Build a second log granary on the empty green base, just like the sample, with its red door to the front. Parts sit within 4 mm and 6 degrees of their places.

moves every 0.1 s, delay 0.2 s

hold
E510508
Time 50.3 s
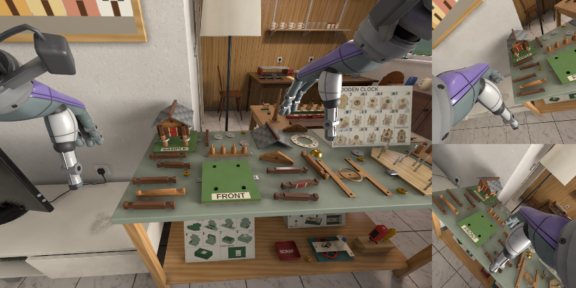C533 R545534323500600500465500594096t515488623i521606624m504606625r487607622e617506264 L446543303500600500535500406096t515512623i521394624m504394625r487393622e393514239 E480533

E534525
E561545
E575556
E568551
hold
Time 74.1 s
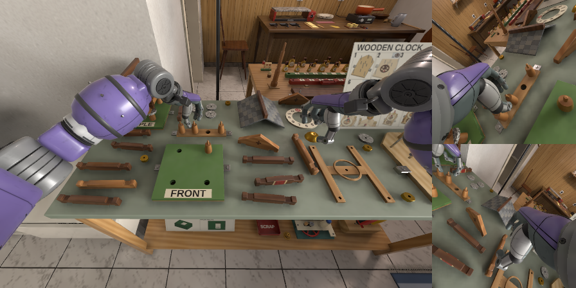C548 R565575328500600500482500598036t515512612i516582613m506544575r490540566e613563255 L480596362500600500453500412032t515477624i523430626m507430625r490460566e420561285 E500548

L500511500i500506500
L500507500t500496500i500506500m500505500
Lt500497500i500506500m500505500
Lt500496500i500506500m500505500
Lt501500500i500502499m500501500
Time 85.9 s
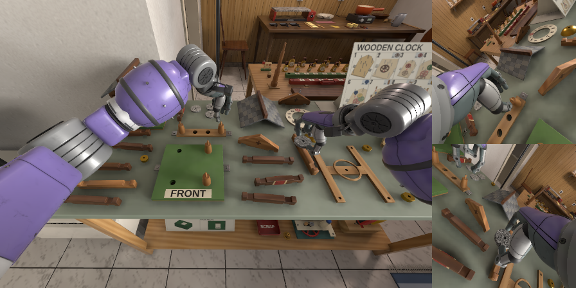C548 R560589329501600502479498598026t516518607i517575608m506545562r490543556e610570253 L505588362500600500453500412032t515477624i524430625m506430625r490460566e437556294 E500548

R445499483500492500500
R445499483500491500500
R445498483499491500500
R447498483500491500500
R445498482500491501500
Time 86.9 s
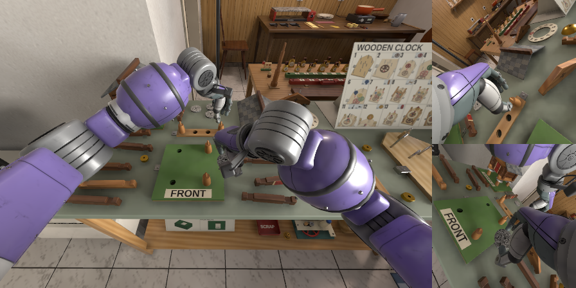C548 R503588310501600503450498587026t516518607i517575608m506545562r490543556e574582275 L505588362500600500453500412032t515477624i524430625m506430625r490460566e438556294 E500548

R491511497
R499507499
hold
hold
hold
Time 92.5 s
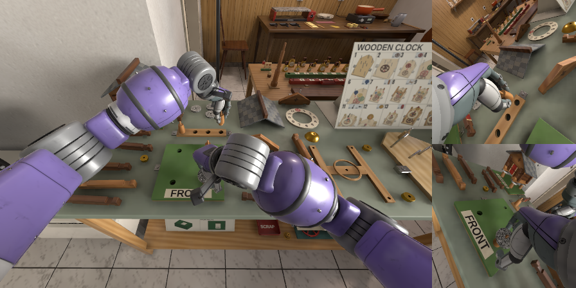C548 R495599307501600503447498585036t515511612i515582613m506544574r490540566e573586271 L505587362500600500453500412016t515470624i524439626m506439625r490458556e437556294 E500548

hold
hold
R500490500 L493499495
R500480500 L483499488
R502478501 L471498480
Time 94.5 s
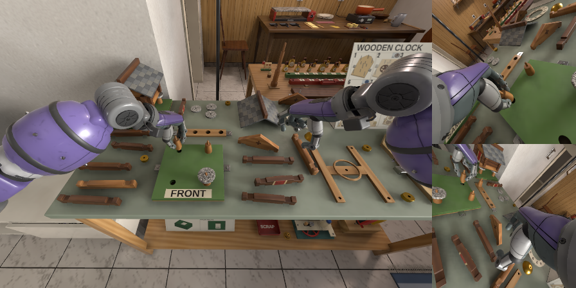C548 R555577326500600501447499585036t515511612i515582613m506544574r490540566e610566257 L469595337500600500453500412016t516470624i524439626m506440625r490457556e400561269 E500548

R513498504
hold
R500500500
hold
hold
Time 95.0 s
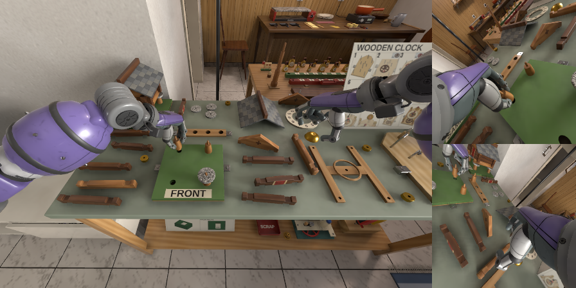C548 R565576329500600500447500585036t515511612i515582613m506544574r490540566e614562254 L469595337500600500453500412016t516470624i524439626m506440625r490457556e400561269 E500548

hold
L500502500
L499504501
L499506501
L499506500500500499500
L500506500
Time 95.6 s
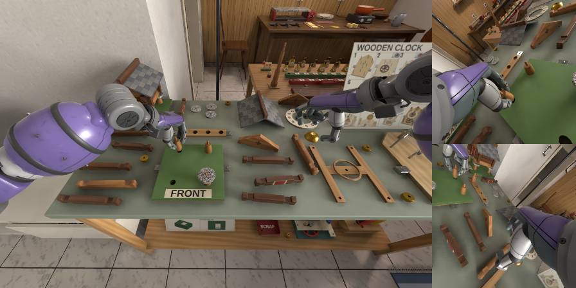C548 R565576328500600500447500585036t515511612i515582613m506544574r490540566e614562254 L469597337500600500453500412016t516470624i524439626m506440625r490457556e400562269 E500548

L500507500
L500508500
L500507500
L500504500
hold
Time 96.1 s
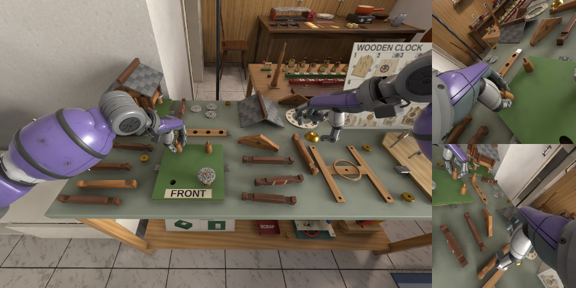C548 R565576329500600500447500585036t515511612i515582613m506544574r490540566e614562254 L469600337501600500453500412016t516470624i524439626m506440625r490457556e400563268 E500548

hold
Lt501488497i498507498m500505498
Lt500496499i499502499m500502499
Lt500501500i500499500m500499500
Lt500501500i500499500
Lt500502500i500498500m500498500
Lt500502500i500498500m500497500
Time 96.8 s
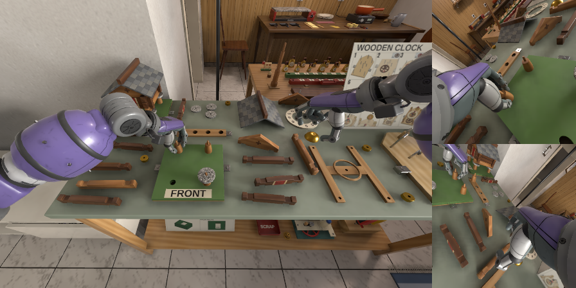C548 R565576329500600500447500585036t515511612i515582613m506544574r490540566e614562254 L469601337501600500453500412019t516472624i524438626m506439625r490457556e400563268 E500548

Lt500505500i500493500m500493500r500501502
Lt500504500r500501505
Lt499501500r500501505
Lr500501506
L500497500m500499500r500501505
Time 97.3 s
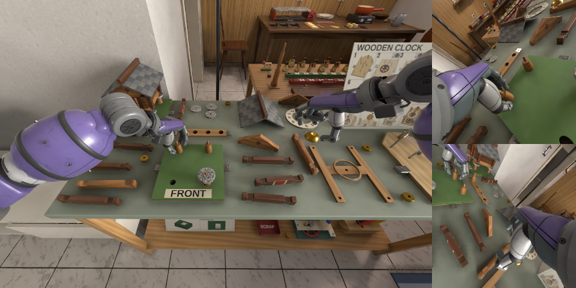C548 R565576329500600500447500585036t515511612i515582613m506544574r490540566e614562254 L469601337501600500453500412031t516476624i524430626m506432625r490458560e400563268 E500548

L500481500r500501504
L500465500i500501499
L500467500r500500501
L500475500t500501500i500499500m500499500r500500501
L500473500
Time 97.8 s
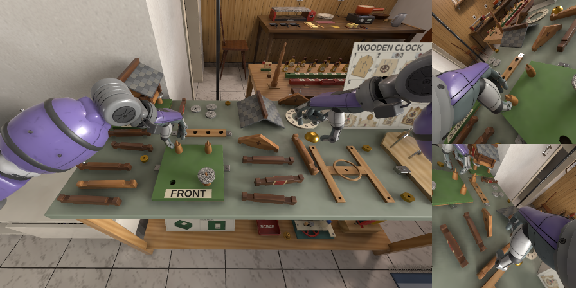C548 R565576329500600500447500585036t515511612i515582613m506544574r490540566e614562254 L469590337501600500453501412030t515476624i524431625m506431625r490460565e400560270 E500548

L501467500e501483510
L501469500
L500477500
L500490500
L500496500
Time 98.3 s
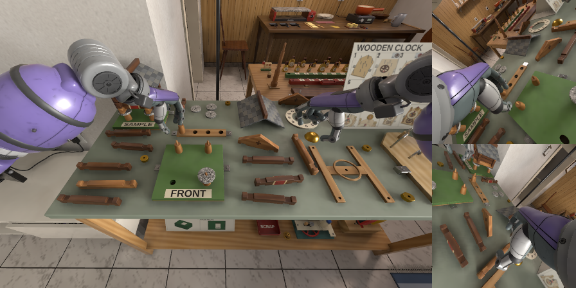C548 R565576329500600500447500585036t515511612i515582613m506544574r490540566e614562254 L469576337501600500453500412032t515476624i524430626m506430625r490460566e400553274 E500548

hold
hold
B500500501
B501498508
B504495522
B508491539
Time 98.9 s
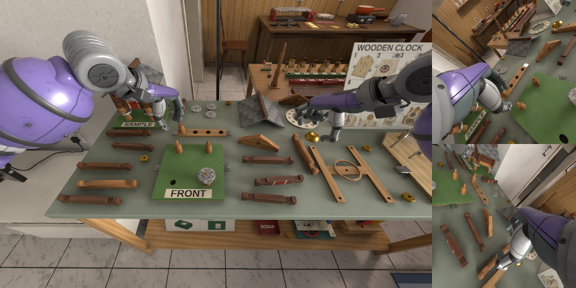C548 R565576329500600500447500585036t515511612i515582613m506544574r490540566e614562254 L469575337501600500453501412032t515476624i524430626m506430625r490460566e400553274 E500548

B511488552
B513486563
B514485569
B515485572
B515485571
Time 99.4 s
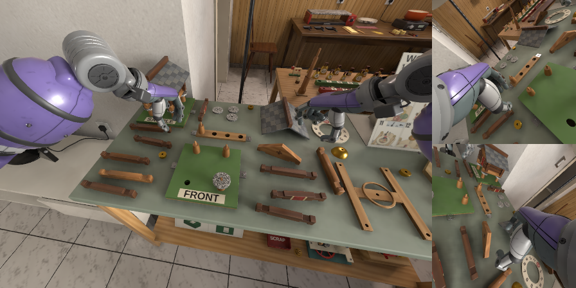C548 R565576329500600500447500585036t515511612i515582613m506544574r490540566e614562254 L469575337501600500453501412032t515476624i524430626m506430625r490460566e400553274 E500548

L500500501 B513486564
B511487556
B509490543
B506494527
B502498512
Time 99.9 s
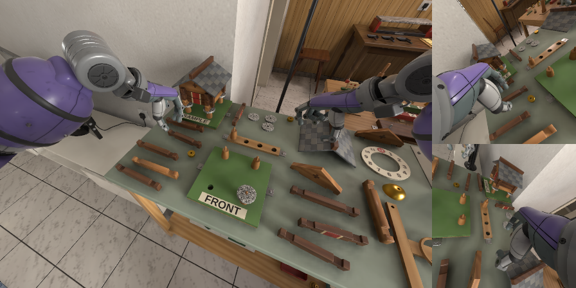C548 R565576328500600500447500585036t515511612i515582613m506544574r490540566e614562254 L469575337501600500453501412032t515476624i524430626m506430625r490460566e400553274 E500548

hold
hold
hold
hold
hold
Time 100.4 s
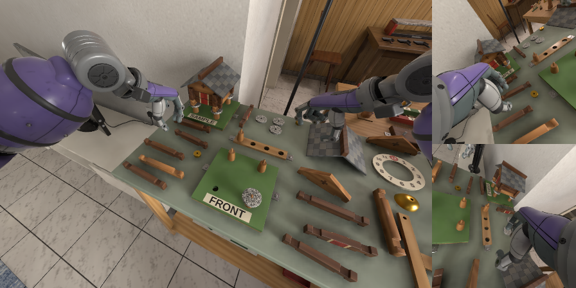C548 R565576329500600500447500585036t515511612i515582613m506544574r490540566e614562254 L469575337501600500453501412032t515476624i524430626m506430625r490460566e400553274 E500548

hold
R499503508 L509501502500501500500
R498507519500499500500 L520503505500502500500
R496511534500498500500 L533506510500503500500
R494514544500497500500 L543507513500504500500
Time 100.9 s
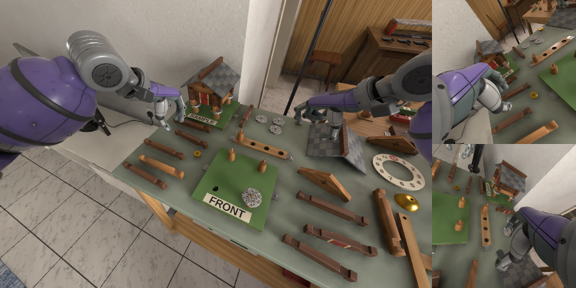C548 R565577332500600500446500584036t515511612i515582613m506544574r490540566e612563257 L473575338501600500452500413032t515476624i524430626m506430625r490460566e403554277 E500548

R493516549500497500500 L549508514500505500500
R493517550501497500500 L551508513500505500500
R494517548501498500500 L550507513501505500500
R494518545501498500500 L550507513501505500500
R495521534 L550508513501505500500e542497516
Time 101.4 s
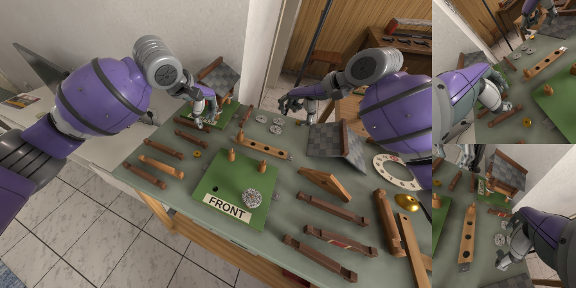C548 R561584354500600499442501582037t515511612i515582613m506544574r490540566e601565270 L495579344501600499445500416032t515476624i524430626m506430625r490460566e419556287 E500548

R497523521501499500500 L549508513501505500500e542495514
R499520509 L542511511501504500500
R500514503 L532514509501503500500
R500508500 L519515505
L507513502
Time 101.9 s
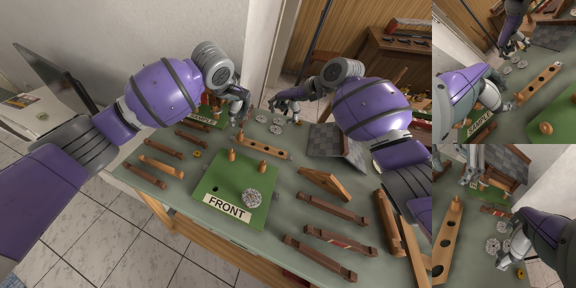C548 R560595367500600499441500580036t515511612i515582613m506544574r490540566e590565280 L519584351500600500438500421032t515476624i524430626m506430625r490460566e441555295 E500548

R500500500 L501508501
hold
hold
hold
R500507500
R500514501
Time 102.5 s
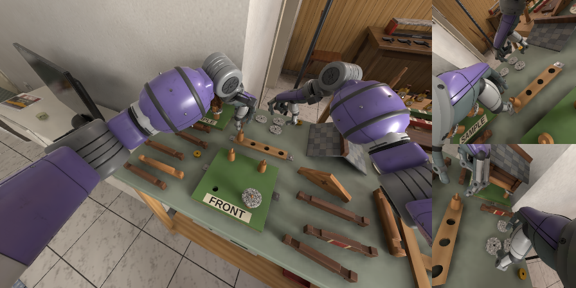C548 R560596367500600500441500580036t515511612i515582613m506544574r490540566e590566279 L523588352500600500438500422032t515476624i524430626m506430625r490460566e446557295 E500548

R500520501
R500522501500500499500
R500521500
R500518500
R500514500
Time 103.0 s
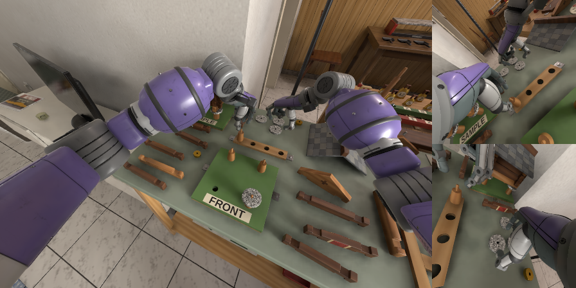C548 R560605367500600500441500580036t515511612i515582613m506544574r490540566e589569278 L523588352500600500438500422032t515476624i524430626m506430625r490460566e446557295 E500548

R499511500t500503496i500498496
R500507500t501506494i501496494
R500505500i501496495
R500503500t501505498i501496498
R500502500t500505500i500496500
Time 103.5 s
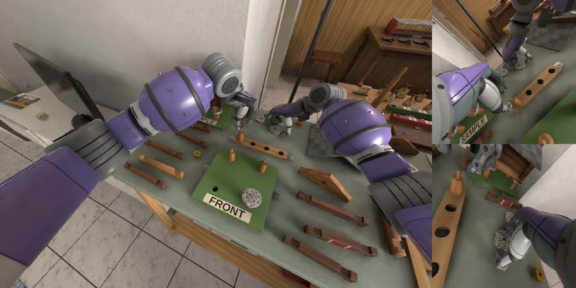C548 R560610367500600500441500580032t516514609i515579610m506544574r490540566e588571277 L523588352500600500438500422032t515476624i524430626m506430625r490460566e446557295 E500548

Rt499500500i501495500
R500501500t500502499i500498499
Rt500504499i500496499m500500497r500501498 L500500500
Rt501506499i501496498r500500497
Rm500500497r500500497
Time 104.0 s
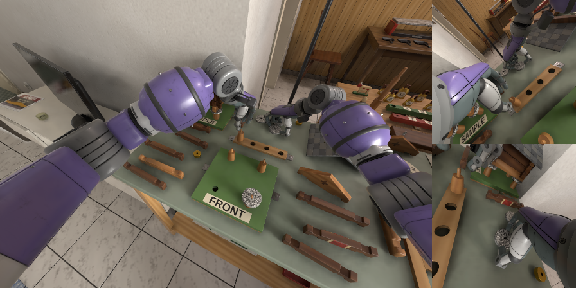C548 R560611367500600500441500580027t516517607i516575608m506544574r490540566e588571277 L523588352500600500438500422032t515476624i524430626m506430625r490460566e446557295 E500548

Rm500500497r500500497
R500499500m500500497r500500497
R500496500i500495499m500500497r500500497
R500490500
R500483500t500506499m500500497r500501497
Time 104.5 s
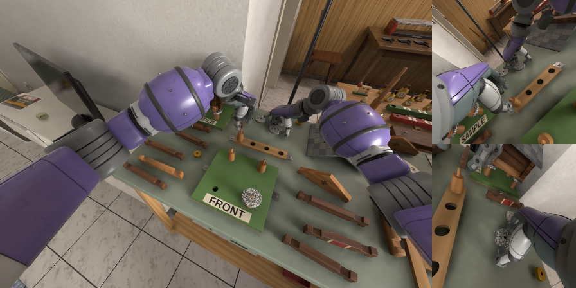C548 R560611367501600500441501580026t516519607i517575607m506544569r490540561e588571277 L523588352500600500438500422032t515476624i524430626m506430625r490460566e445557295 E500548

R500475500
R499469500i501495499m500500497r500501498
R500472500
R500479500m500501498r500501499
R500490500
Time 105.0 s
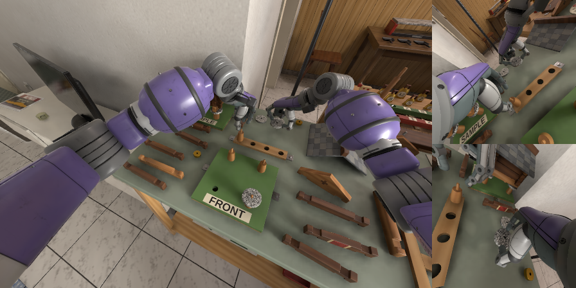C548 R559601367500600500441500580025t516519607i516575607m506544565r490541557e589568279 L523588352500600500438500422032t515476624i524430626m506430625r490460566e445557295 E500548

hold
hold
hold
R497494497 L491497497
R491488492 L481493494
